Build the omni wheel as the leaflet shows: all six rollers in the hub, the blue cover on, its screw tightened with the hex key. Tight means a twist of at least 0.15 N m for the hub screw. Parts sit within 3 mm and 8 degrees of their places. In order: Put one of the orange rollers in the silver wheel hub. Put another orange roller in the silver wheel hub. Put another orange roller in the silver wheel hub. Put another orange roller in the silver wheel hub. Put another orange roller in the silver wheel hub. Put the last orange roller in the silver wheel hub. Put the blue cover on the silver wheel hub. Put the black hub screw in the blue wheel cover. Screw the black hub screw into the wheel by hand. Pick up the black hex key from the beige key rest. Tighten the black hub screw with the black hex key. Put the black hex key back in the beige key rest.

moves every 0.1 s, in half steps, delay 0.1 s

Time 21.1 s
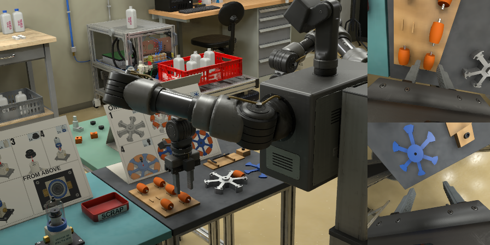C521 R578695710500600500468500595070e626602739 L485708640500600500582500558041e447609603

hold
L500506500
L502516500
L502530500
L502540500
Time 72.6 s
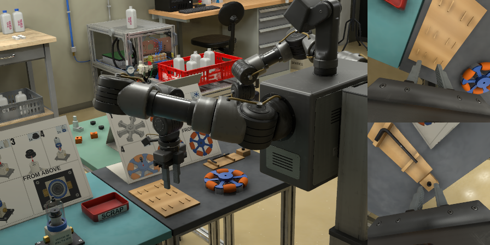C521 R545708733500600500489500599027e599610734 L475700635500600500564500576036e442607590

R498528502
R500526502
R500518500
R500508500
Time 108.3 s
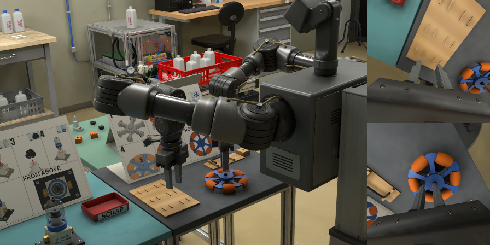C521 R521706677501600498514498401019e566613712 L478700636501600502561498579036e442608591

R489504606489466495495 L572508523514468496500
R488504612490464497500 L582510528515466494500
R488504610490464497500 L584510530517464494500
R489504604490466497500 L584510530517462494500
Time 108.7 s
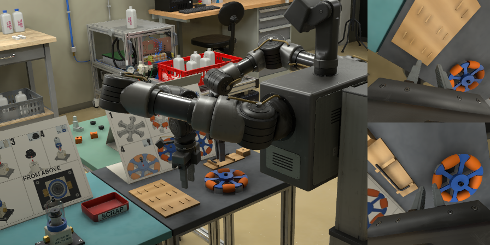C521 R519706696505600492534491406018e570613716 L490701640502599511545490589036e445609599

R490504594492468497500 L586510527517462494500
R492506576494474499500 L586510529517462494500e553504596
R495510555496480499500 L584508530517462494500
R498512534498488498500 L578508526517464494500
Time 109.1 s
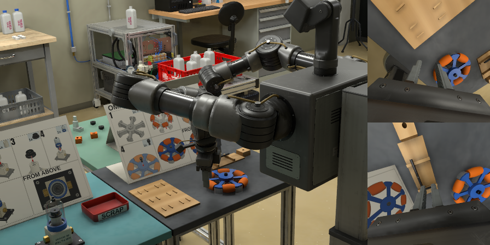C521 R517707714509599486552484416014e568614714 L506704646502597522521478595036e452612615

R500514516 L570508523516468496500
R501510506500498500500 L553512519512476496500
L540514517508482497500
L524516513506488497500
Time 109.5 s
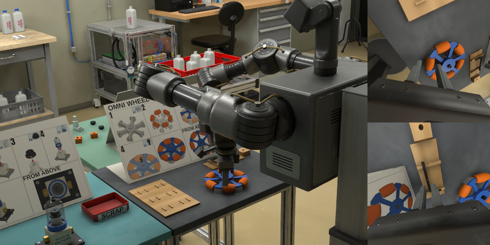C521 R517710719510598485557482420014e566616712 L520705651499595532500468595036e467612633

L511514509
L502510504
hold
hold
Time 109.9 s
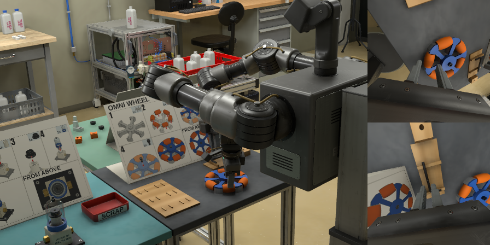C521 R517710719510598485557482420014e566616712 L523708652498594534494466594036e471615638

hold
hold
R502508498 L498506502
R502518498502500500500 L499516506
R503530496 L498530512
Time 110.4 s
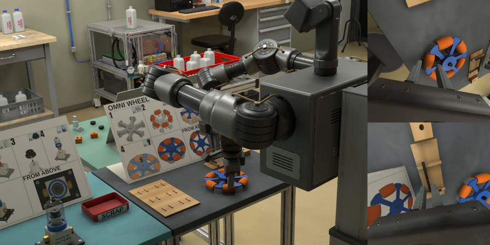C521 R517710719510598486557482420014e566616713 L523708653498594534495466594036e471615637

R503536496 L498538516
R507528491496500497500 L498536514
R507516489491500495500 L499528510500500500478
R508504487487500492500
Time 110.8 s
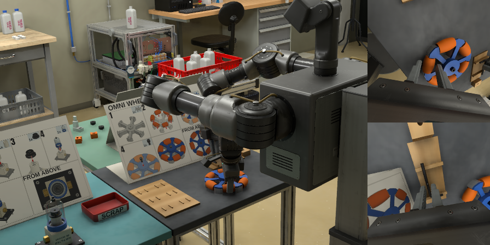C521 R518716718511598486557482420014e566621713 L523715655498594534494466594036e469623637

R508500487487500492500 L500504500
hold
hold
hold
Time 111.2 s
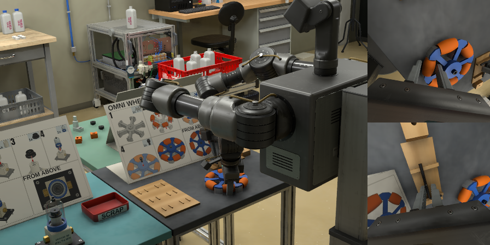C521 R519716716516596478556473421014e563623710 L523717656498594534494466594036e469625636

R502500500500500500486
hold
hold
hold
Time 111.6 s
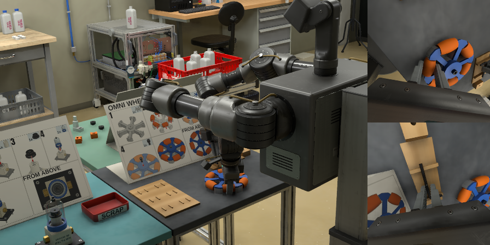C521 R519716716516596478556473421007e563623710 L523717656498594534495466594028e469625636

R500498500
R500486500
R500472500
R498456496499494504500
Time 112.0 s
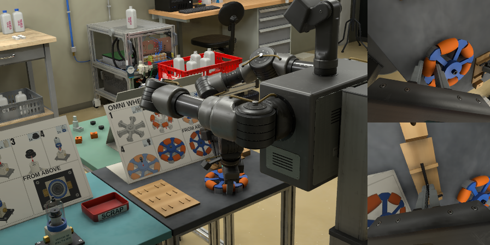C521 R519716716516596478556473421006e563622710 L523717656498594534495466594028e469625636

R497448492497488508500e523446519
R496458486494480517500e539452533
R496474482493474523500
R495488474494470529500
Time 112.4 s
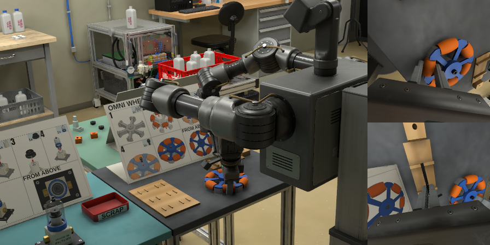C521 R519707715512597478562475426005e567614713 L523717656498594534495466594028e469625636

R492490471494468531500
R493492465494468531500
R493492465492468529500
R493494465492468529500
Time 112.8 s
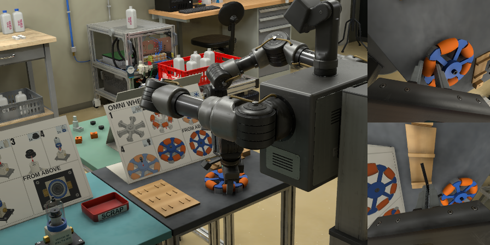C521 R517705709498597475580486441005e577611721 L523717656498594534495466594028e469625636

R493494465494468529500
R493494463494468529500
R493492463494468529500
R493492463494468529500
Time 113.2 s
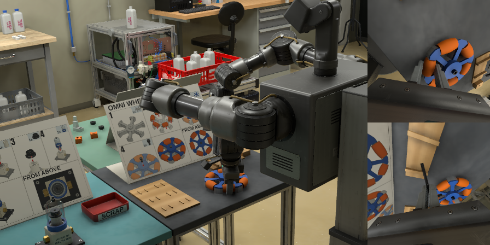C521 R516704702486594469592501461005e584612726 L523717656498594534495466594028e469625636

R495492464494468529500
R495490462492466529500
R495490462492468529500
R495492462494468529500
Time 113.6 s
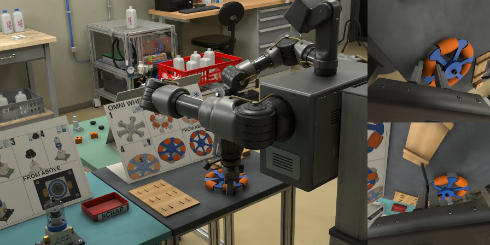C521 R515703695476589461596518481005e590614730 L523717656498594534495466594028e469625636

R495492462494468529500e515510508
R495492462494468529500
R497490462494468529500
R497490462494468529500
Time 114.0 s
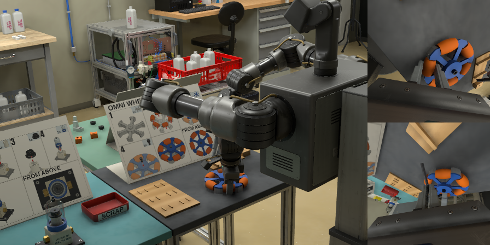C521 R514701688469581451593536500005e593617732 L523717656498594534495466594028e469625636

R497490462494468529500
R497490462494468529500
R497490462492468529500
R497492464492468529500
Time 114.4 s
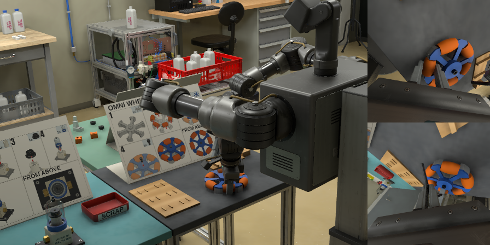C521 R513699681465573441583554518005e595620733 L523717656498594534495466594028e469625636

R500492468494468529500
R501492474494468529500
R501492478494468529500
R500494484494468529500
